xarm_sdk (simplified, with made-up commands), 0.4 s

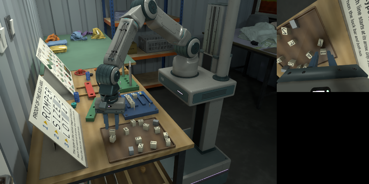R 592 285 54, 1 0 -100, 91 -42 0, 29. Base. Camera 760 981 569, -34 -82 -46, -92 39 -1
arm.set_servo_cartesian([591.7, 285.5, 53.5, 179.8, -0.2, 65.0])
arm.set_gripper_position(224)
base.move(0.0, 0.0, 0.0)

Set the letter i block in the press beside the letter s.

arm.set_servo_cartesian([592.7, 285.5, 47.9, 179.6, -0.3, 65.1])
